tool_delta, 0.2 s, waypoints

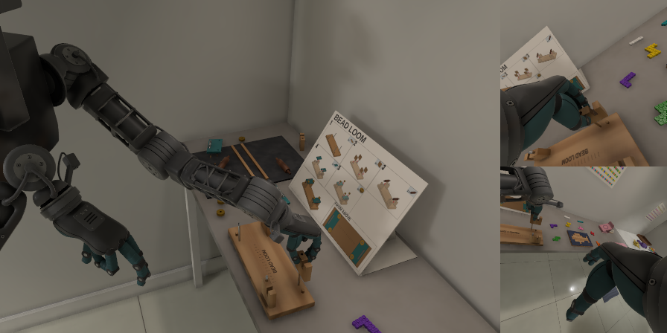R -237 568 522, 0 100 0, 94 0 -35, 96, tips 15 -12 123, 24 105 124, 6 106 125, -10 40 66. L 127 744 713, 2 100 -1, -92 1 -38, 12, tips 14 -34 125, 24 -60 126, 7 -61 125, -11 -43 56. Base. Camera 866, 0 56 83, 100 0 0

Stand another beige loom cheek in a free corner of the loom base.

R500500500t500500500i499500500m500500500r500500500 L499500552500500500488t501488496i499507498m500505498r500500500 B500500500
